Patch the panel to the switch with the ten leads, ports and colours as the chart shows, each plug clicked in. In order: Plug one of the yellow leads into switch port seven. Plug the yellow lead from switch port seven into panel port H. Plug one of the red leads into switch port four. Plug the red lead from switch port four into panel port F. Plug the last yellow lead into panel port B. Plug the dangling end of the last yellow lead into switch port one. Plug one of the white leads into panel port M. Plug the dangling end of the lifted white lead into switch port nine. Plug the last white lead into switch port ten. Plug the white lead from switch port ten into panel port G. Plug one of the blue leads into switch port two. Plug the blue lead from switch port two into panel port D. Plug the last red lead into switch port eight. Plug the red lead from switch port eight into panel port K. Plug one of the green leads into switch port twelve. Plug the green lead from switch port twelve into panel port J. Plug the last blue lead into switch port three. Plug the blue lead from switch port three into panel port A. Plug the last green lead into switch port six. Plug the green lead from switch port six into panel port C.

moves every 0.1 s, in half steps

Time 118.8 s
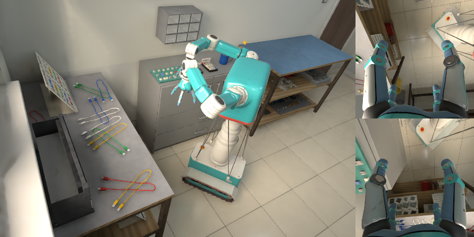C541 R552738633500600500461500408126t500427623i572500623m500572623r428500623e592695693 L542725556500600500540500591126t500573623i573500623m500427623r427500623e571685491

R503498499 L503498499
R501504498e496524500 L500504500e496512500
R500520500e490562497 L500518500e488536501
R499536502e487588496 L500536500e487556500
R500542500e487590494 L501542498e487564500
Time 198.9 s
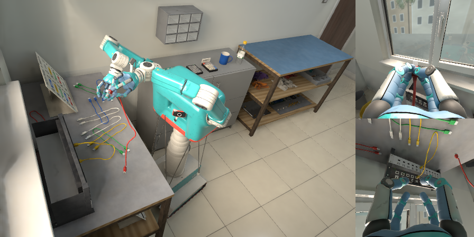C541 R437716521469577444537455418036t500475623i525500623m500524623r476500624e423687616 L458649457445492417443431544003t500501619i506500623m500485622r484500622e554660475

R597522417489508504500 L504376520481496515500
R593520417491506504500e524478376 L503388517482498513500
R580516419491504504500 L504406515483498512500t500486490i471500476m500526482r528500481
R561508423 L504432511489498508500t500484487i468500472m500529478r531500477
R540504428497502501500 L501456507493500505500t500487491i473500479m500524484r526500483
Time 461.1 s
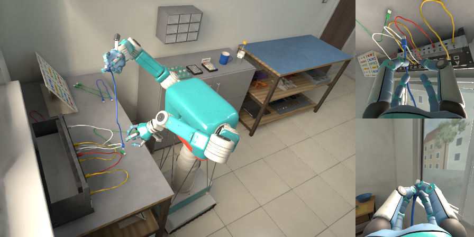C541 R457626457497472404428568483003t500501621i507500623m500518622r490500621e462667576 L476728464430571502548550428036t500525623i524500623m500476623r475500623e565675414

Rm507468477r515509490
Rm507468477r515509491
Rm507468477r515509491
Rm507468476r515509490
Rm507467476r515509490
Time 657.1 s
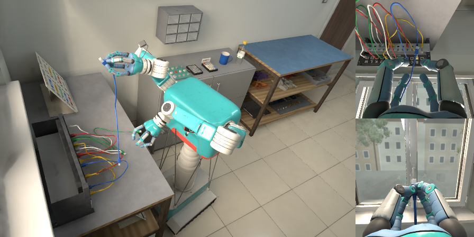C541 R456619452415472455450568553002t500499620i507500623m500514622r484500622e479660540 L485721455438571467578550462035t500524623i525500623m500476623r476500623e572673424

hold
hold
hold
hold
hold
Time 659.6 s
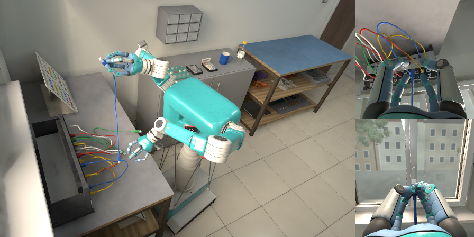C541 R456619452415472455450568553002t500499620i507500623m500514622r484500622e479660540 L481743449440574470573535441035t500524623i525500623m500476623r476500623e567683421

L498512499
hold
hold
hold
hold
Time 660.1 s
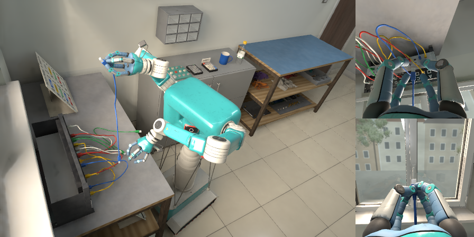C541 R456619452415472455450568553002t500499620i507500623m500514622r484500622e479660540 L480744449441575470573534440035t500524623i525500623m500476623r476500623e566684421

L487496500501500503500
L472498497
L463500497501498503500
L460498496e477504515
L462496495
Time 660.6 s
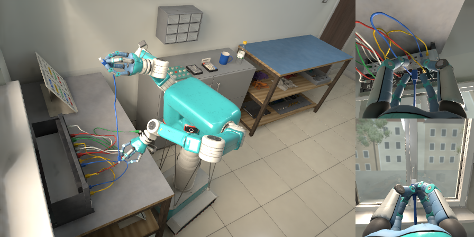C541 R456619452415472455450568553002t500499620i507500623m500514622r484500622e479661540 L472744448440574470573535441035t500524623i525500623m500476623r476500623e562685423

L470494494t500496500i496500500m500504500r504500500
L479496494t500495500i495500500m500505500r505500500
L486496497r505500500
L491494500t500495500i495500500m500505500r505500500
L496494500t500495500i495500500m500505500r505500500
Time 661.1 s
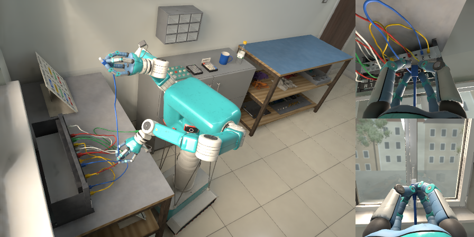C541 R456619452415472455450568553002t500499620i507500623m500514622r484500622e479660540 L467744447440574470573535441024t500518623i519500623m500481623r481500623e559687425

Rm500474482 L497494501t500495500i495500500m500505500r505500500
Lt500495500i495500500m500501500r501500500
Lt500495500i495500500
L502496501t500495500i495500500m500500499r500500499
Lt500495500i495500500
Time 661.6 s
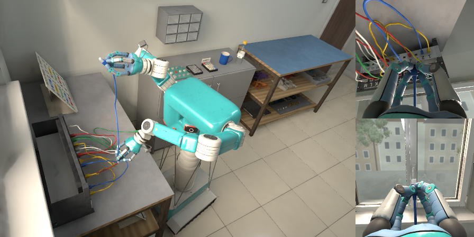C541 R456619452415472455450568553002t500499620i507500623m500514622r484500622e479660540 L466744447440574470573535441017t500511624i512500623m500481624r482500623e558687425

Lt500500499i495500500
Lt500501500i494500500
Li494500500
Lt500499499i497500498m500502499r502500499
Lt500488494i484500489m500517492r517500492
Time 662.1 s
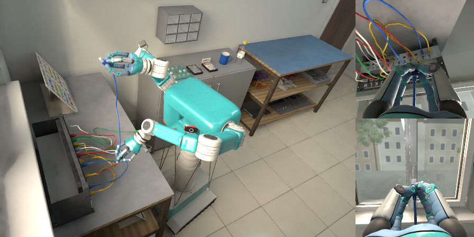C541 R456619452415472455450568553002t500499620i507500623m500514622r484500622e479660540 L466744447440574470573535441016t500511623i507500623m500482623r482500623e558687425

Lt500479486i472500476m500530481r530500480
Lt500475481i467500468m500536472r536500471
Lt500478482
hold
Lt500480484i469500470
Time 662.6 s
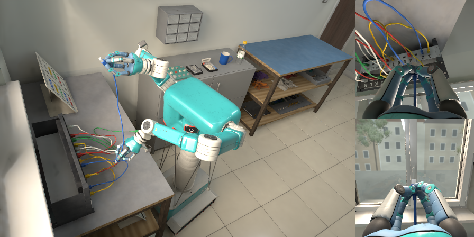C541 R456619452415472455450568553002t500499620i507500623m500514622r484500622e479660540 L466744447440574470573535441007t500505620i504500621m500485622r485500622e558687425

hold
hold
R503512499501500498500 L503498495493508501500
R503532495503500495500 L505498489483518498500
R503564490504500487500 L510500476467532495500
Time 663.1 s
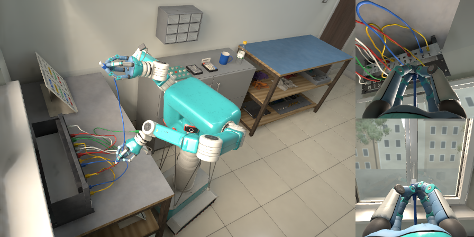C541 R456624451414476455452569554002t500499620i507500623m500514622r484500622e479661539 L467744445437572469567529431007t500505620i504500621m500485622r485500622e559686424

R503590486507498481500 L512500466453544490500
R503606481508498479500 L514500462444552488500e527480491
R504616479509498478500 L516500459437554487500
R506620479509498478500 L517502457435554488500
R504620478510500476500 L517502457433552487500
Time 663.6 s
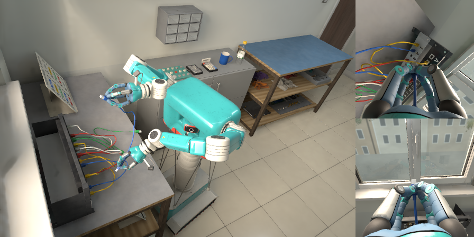C541 R457656445412497452465573559002t500499620i507500623m500514622r484500622e472670536 L471745433429561465525475407007t500505620i504500621m500485622r485500622e566682421

R502618479512500477500 L517502457432550484500
R504618479511498479500 L517500457430548483500e520480501
R504618479509500478500 L516502459430544483500
R504618479510500476500 L514502458428542482500
R502620479510500476500 L515502456427540481500
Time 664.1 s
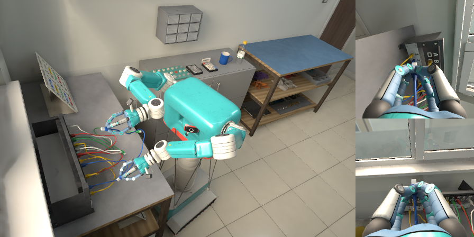C541 R457690439414521453481573566002t500499620i507500623m500514622r484500622e467682528 L474746421422548461481421442007t500505620i504500621m500485622r485500622e572678421

R502618479510500476500 L515500456427538481500
R504618479510500476500 L517500457425536480500
R504618478509498478500e495554478 L517502457425534480500e513510487
R502620479509498478500 L514502458422532481500e521528470
R502620479509500478500 L515502456425528480500e523532467
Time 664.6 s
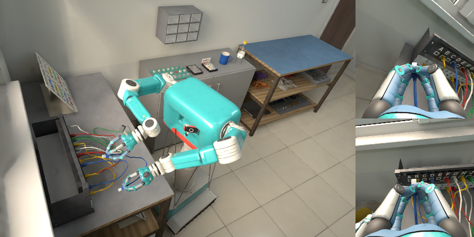C541 R458724433422543455496569572002t500499620i507500623m500514622r484500622e465698522 L478747409416534458456411516007t500505620i504500621m500485622r485500622e576680418

R502618479509500478500 L514500462433524482500e523530471
R501616480511500479500 L512498468440518486500e522532473
R496608485511500479500 L509500478456512489500e513524482
R489592490507500481500 L506498487474508494500
R480574504504500487500 L504496497488504496500
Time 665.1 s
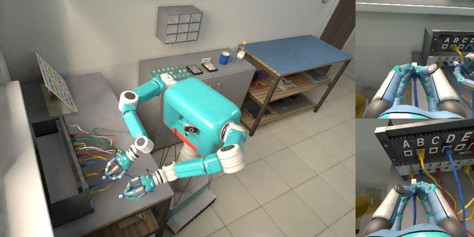C541 R456754429431561460509562578002t500499620i507500623m500514622r484500622e466714518 L480747403413525457453431555007t500505620i504500621m500485622r485500622e580685412

R470558512504500491500 L503498499
R460534518503500495500
R454518526502500496500
R451510531
R453510528
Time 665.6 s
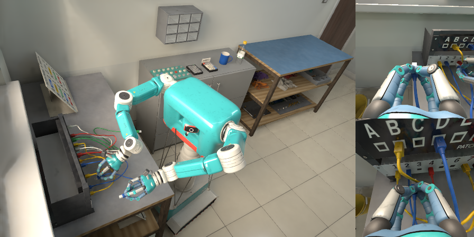C541 R444763435434564461512560579002t500499620i507500623m500514622r484500622e459719524 L480747402413525457452432555007t500505620i504500621m500485622r485500622e580685412

R460518518
R470524507m500474483
R480528499
R488522496
R495512497
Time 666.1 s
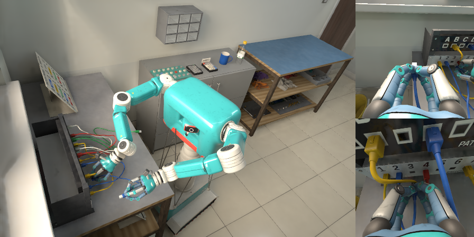C541 R438769436434564461512560579002t500499620i507500623m500514622r484500622e456723526 L480747402413525457452432555007t500505620i504500621m500485622r485500622e580685412

R497502501
hold
hold
hold
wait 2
R517496506
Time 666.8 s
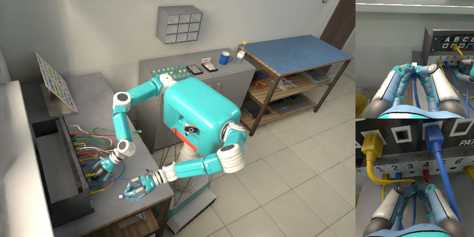C541 R438770436434564461512560579002t500499620i507500623m500514622r484500622e456723526 L480747402413525457452432555007t500505620i504500621m500485622r485500622e580685412

R533492510
R547488514
R554484518
R549476518
R539466515498500499500
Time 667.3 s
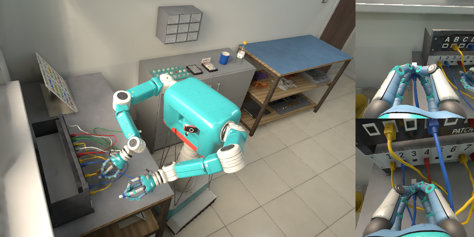C541 R450766440434564461512560579002t500499620i507500623m500514622r484500622e456721527 L480747402413525457452432555007t500505620i504500621m500485622r485500622e580685412

R527452513
R516442512
R503440508
R490446502
R478458496
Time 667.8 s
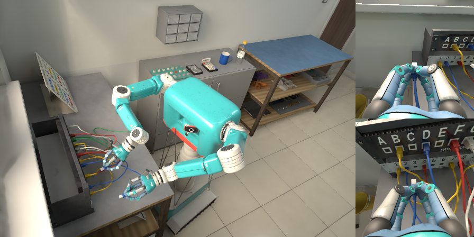C541 R451752441434564461512561579002t500499620i507500623m500514622r484500622e455714528 L480747402413525457452432555007t500505620i504500621m500485622r485500622e580685412

R468470493
R458482490
R453490486
R460496487
R470496489
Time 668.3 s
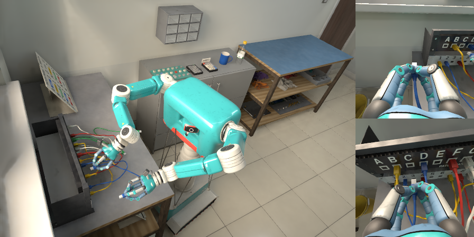C541 R440749438434564461512561579002t500499620i507500623m500514622r484500622e455712529 L480747402413525457452432555007t500505620i504500621m500485622r485500622e580685412

R485496495
R496496500
hold
hold
hold
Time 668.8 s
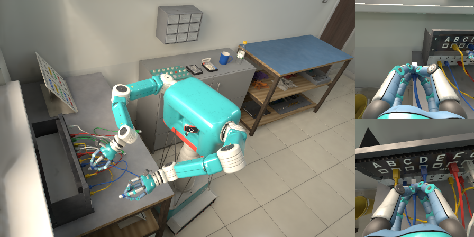C541 R439749438434564461512561579002t500499620i507500623m500514622r484500622e455712529 L480747402413525457452432555007t500505620i504500621m500485622r485500622e580685412

hold
hold
hold
R498506499
R497516496502500501500
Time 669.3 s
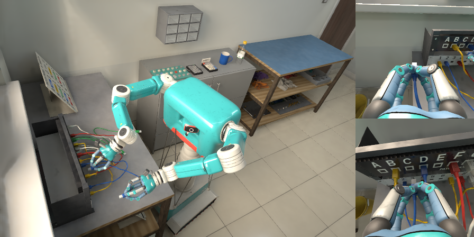C541 R438750437434564461512561579002t500499620i507500623m500514622r484500622e455713529 L480747402413525457452432555007t500505620i504500621m500485622r485500622e580685412

R496522496
R496522496
R498524495
R504524493
R504522493
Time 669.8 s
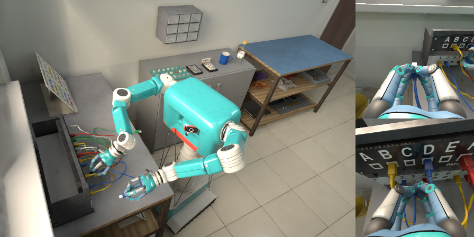C541 R438758435434564461512560579002t500499620i507500623m500514622r484500622e456717527 L480747402413525457452432555007t500505620i504500621m500485622r485500622e580685412

R502518496
R503510499
hold
hold
hold
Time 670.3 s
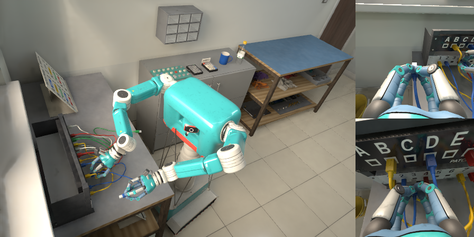C541 R438760435434564461512560579002t500499620i507500623m500514622r484500622e457719526 L480747402413525457452432555007t500505620i504500621m500485622r485500622e580685412

hold
R500496500
hold
hold
hold
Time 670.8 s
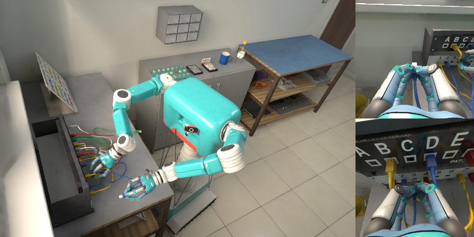C541 R438760435434564461512560579002t500499620i507500623m500514622r484500622e457719526 L480747402413525457452432555007t500505620i504500621m500485622r485500622e580685412

R502506501
R501516498
R502524496
R501526498
R499524502
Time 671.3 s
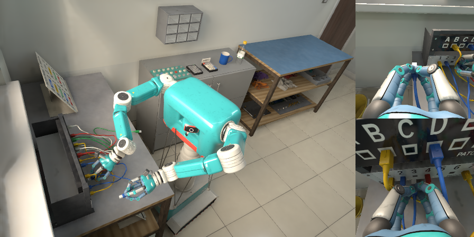C541 R438765434434564461512560579002t500499620i507500623m500514622r484500622e457721525 L480747402413525457452432555007t500505620i504500621m500485622r485500622e580685412

R499520506
R499518506
R498516508
hold
R501500503
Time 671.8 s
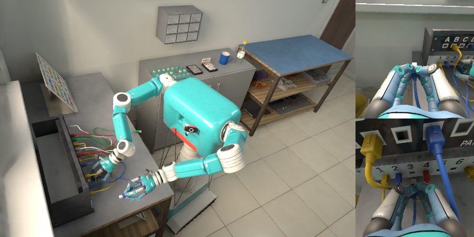C541 R438770435434564461512560579002t500499620i507500623m500514622r484500622e457724526 L480747402413525457452432555007t500505620i504500621m500485622r485500622e580685412

hold
hold
hold
hold
hold
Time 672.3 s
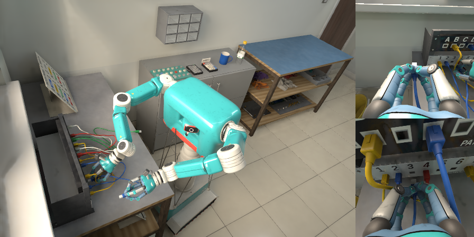C541 R438770435434564461512560579002t500499620i507500623m500514622r484500622e457724526 L480747402413525457452432555007t500505620i504500621m500485622r485500622e580685412

R499496497498498504500
R496498496496498507500
R493500492497498510500
R491498491498500508500
R492498494497500505500
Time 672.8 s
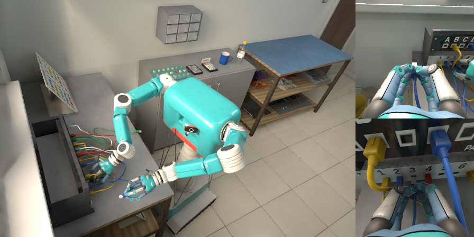C541 R436770433430559459507562578002t500499620i507500623m500514622r484500622e457725525 L480747402413525457452432555007t500505620i504500621m500485622r485500622e580685412

R491498496
hold
hold
hold
hold
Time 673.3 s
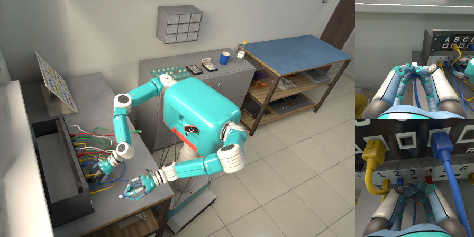C541 R435770433430558459506563578002t500499620i507500623m500514622r484500622e458725525 L480747402413525457452432555007t500505620i504500621m500485622r485500622e580685412

hold
hold
R499496502
R497496501
R496496498
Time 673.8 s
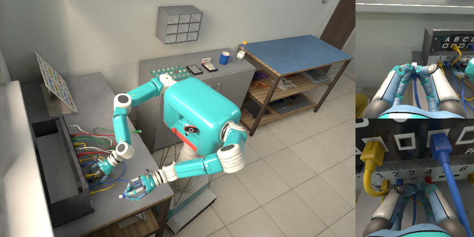C541 R434770433430558459507563578002t500499620i507500623m500514622r484500622e458725525 L480747402413525457452432555007t500505620i504500621m500485622r485500622e580685412

R496496498
R496496498
R496498498
R496498496
R493498496
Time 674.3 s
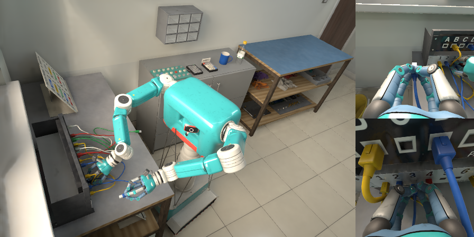C541 R433770432430558459507563578002t500499620i507500623m500514622r484500622e458725525 L480747402413525457452432555007t500505620i504500621m500485622r485500622e580685412

Rt500514489i471500476m500473480r528500481
Rt500516487i468500473m500470477r531500478
Rt500518485i466500468m500467473r534500474
Rt500519483i465500466m500466471r535500472
hold
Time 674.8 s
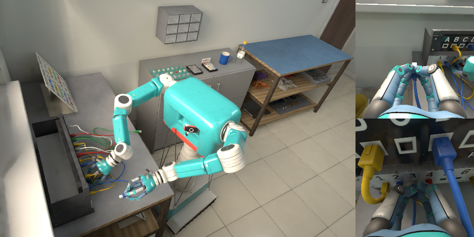C541 R433770432430559459507563578001t500500619i506500623m500514622r484500622e458725525 L480747402413525457452432555007t500505620i504500621m500485622r485500622e580685412

R494496499
R492498498t500519484
R490498497
R488498496
R487498496
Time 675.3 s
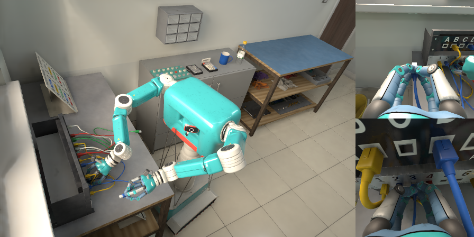C541 R432770431430559459507563578001t500500619i506500623m500514622r484500622e459725524 L481747403413525457452432555007t500505620i504500621m500485622r485500622e580685412

R485500495
R481500493
R479500492
R478502491
R483502494
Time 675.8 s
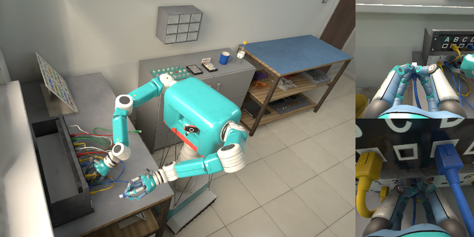C541 R431770431431559459507562578001t500500619i506500623m500514622r484500622e459726524 L481746403413525457452432555007t500505620i504500621m500485622r485500622e580685412

hold
R487500496
R492500498
R496498500
R497498501
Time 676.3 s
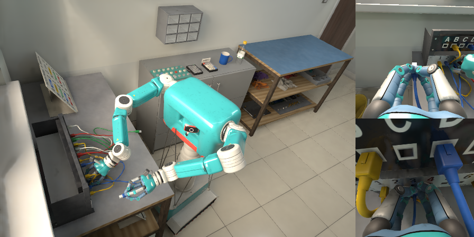C541 R431770431430559459507563578001t500500619i506500623m500514622r484500622e459726524 L480747402413525457452432555007t500505620i504500621m500485622r485500622e580685412

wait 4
R499498502
R502496501t500518485i465500467m500466472r535500473
Rt500510491i474500478m500473481r528500481
R500496500t500494500i494500493m500490494r512500494
Rt500482504i510500500m500503500r499500500
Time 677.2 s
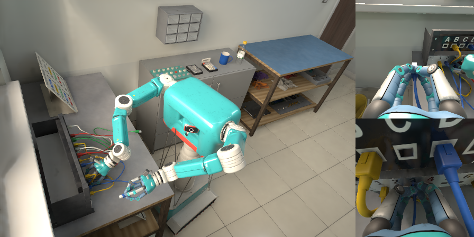C541 R431770431430558459507563578002t500499619i507500622m500514622r484500622e459726524 L480747402413525457452432555007t500505620i504500621m500485622r485500622e580685412

Rt500481505i512500501m500505501r497500501
R502496501t500482505m500505501r497500501
R504498502t500488502r498500501
R504496504t500489503m500503501
R510492507t500490503
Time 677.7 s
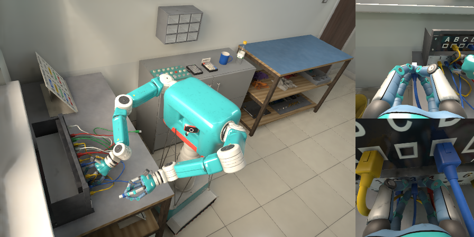C541 R432770431430558459507563578025t500481622i518500623m500519623r481500623e459725524 L480747402413525457452432555007t500505620i504500621m500485622r485500622e580685412

R524484514
R538474521t500501499i496500498m500496498r504500498
R548464529t500510497i491500496m500490496r510500496
R557458533t500513495i487500494m500486494r514500494e487470512
R566450537t500512495i487500494m500486493r514500493e491464509
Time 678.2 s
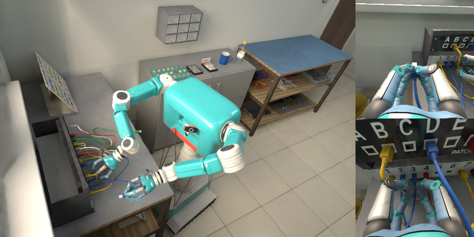C541 R442763437430558458506563577016t500483621i511500620m500513620r488500620e455720527 L480747402413525457452432555007t500505620i504500621m500485622r485500622e580685412

R572446540t500498502i508500504m500506503r493500503e494466508
R575442542i512500505e501462503
R575442542t500490504i515500505m500513505r485500505e504462500
R567430545t500491501i511500502m500511502r489500502e503458504
R555426552501500503500t500494500e498456508 L496498507
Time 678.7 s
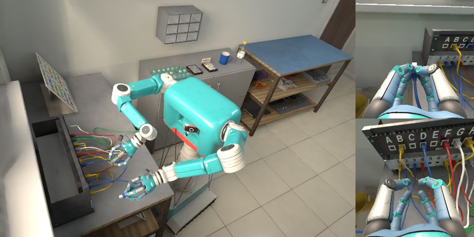C541 R461747449430558458506563578028t500479623i521500623m500520623r479500623e455710529 L480747402413525457452432555007t500505620i504500621m500485622r485500622e580685412

R531414558502498505500i504500500e494448521 L474490534
R503414562504498506500e485428544 L451486567500498500500
R460438567504498506500e472438564 L432484587498498499500
R426468568504498506500 L427484589498498499500
R411488563504498506500 L428492569
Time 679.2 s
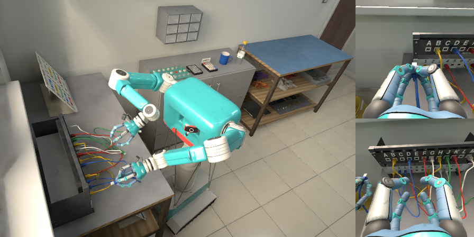C541 R457730465428555458501561579036t500476623i525500623m500525624r476500623e448696543 L467744419414525456452432555007t500505620i504500621m500485622r485500622e564683422

R417496555504500506500 L432498542
R441496538502500505500 L441510511
R463498524 L447516489
R483498512 L458514481
L472510484
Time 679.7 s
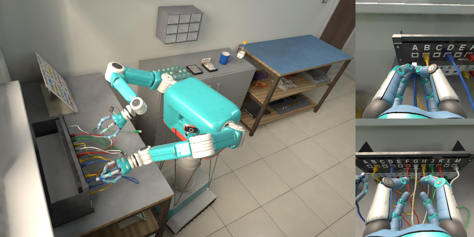C541 R442730474426553458498560580036t500476623i525500623m500525624r476500623e442697558 L451747422414526455451432555007t500505620i504500621m500485622r485500622e552690429

L488504492
hold
hold
hold
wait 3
L493496501496498498500
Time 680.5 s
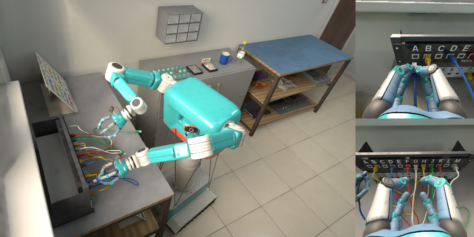C541 R442730474426553458498560580036t500476623i525500623m500525624r476500623e442696557 L449748421414525456451432555007t500505620i504500621m500485622r485500622e552691429

L487498500490498497500
L483498498488498496500
L483498494488498496500
L484498496490500497500
L487498496495500497500
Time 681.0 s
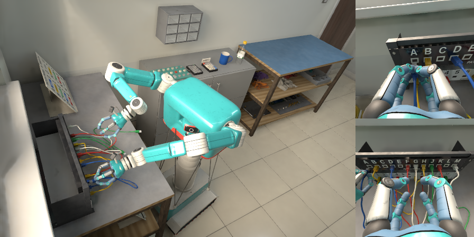C541 R442730474426553458498560580036t500476623i525500623m500525624r476500623e442696557 L444749419416524452449439560007t500505620i504500621m500485622r485500622e547693433

L489498495
L489496495
L491496496
L493496496
L495498497
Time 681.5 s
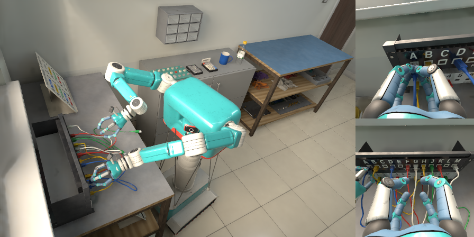C541 R442730474426553458498560580036t500476623i525500623m500525624r476500623e442696557 L441749418416524452448440561007t500505620i504500621m500485622r485500622e546694434

L495498497
L495496497
hold
hold
hold
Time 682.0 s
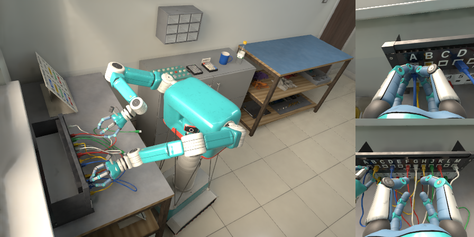C541 R442730474426553458498560580036t500476623i525500623m500525624r476500623e442696557 L441749417416524452448440561007t500505620i504500621m500485622r485500622e545695435

hold
L498498499
L496498498
L495498497
L492498494
L488496492
L487496491
